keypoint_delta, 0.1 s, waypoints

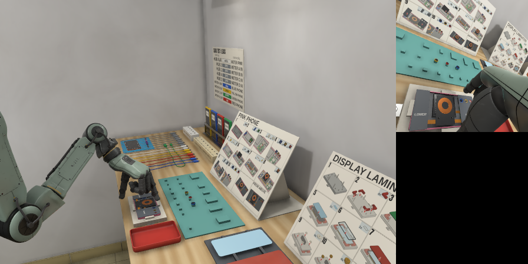R -233 541 1029, 2 100 -1, 97 -3 -22, 80, tips 19 -13 147, 20 120 150, 8 52 90, -13 49 80. Camera 603, -2 29 96, 100 5 0

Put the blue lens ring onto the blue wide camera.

R506496499513501495488501507t500512501i499494500m500500500r500500500
